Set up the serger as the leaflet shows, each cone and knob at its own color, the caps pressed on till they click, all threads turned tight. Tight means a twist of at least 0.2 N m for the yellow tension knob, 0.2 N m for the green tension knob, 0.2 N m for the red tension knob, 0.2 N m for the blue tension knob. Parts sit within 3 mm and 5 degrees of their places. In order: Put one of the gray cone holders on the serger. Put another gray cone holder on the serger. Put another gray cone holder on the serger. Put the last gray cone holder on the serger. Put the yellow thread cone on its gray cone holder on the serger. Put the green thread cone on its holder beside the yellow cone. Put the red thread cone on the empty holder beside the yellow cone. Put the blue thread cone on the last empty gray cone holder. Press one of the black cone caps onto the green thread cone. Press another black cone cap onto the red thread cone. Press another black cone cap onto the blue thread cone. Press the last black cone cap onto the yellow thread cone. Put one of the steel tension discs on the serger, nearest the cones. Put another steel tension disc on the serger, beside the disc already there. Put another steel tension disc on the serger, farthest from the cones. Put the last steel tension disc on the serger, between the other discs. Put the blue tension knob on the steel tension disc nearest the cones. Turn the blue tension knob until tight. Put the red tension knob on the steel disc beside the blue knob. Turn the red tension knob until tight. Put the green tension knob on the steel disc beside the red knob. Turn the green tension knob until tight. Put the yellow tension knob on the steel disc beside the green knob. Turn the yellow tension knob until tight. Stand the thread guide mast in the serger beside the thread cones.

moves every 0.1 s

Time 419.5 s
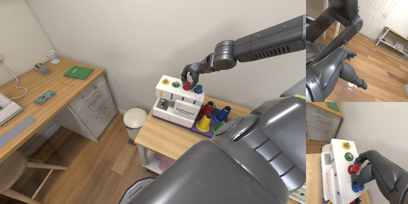C549 R543599364500600500456500590032t515523624i524570625m507570625r490540566l478539559e599505299 L443721165511547412401503489096t515512623i521394624m504394625r487393622l472396602e433632187 E463549

hold
hold
hold
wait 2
R499500501
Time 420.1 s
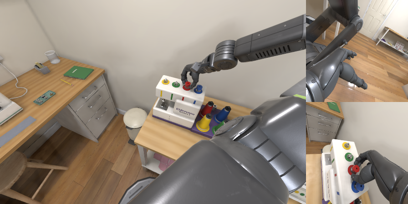C549 R543600364500600500455500589032t515523624i524570625m507570625r490540566l478539560e599504299 L443721165511547412401503489096t515512623i521394624m504394625r487393622l472396602e433632187 E463549

R499500501
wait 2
R498499501500501499500t500504500i500496500m500496500
R498499501500502500500t500505500i500495500m500495500
R497499501500503500500t500505500i500495500m500495500
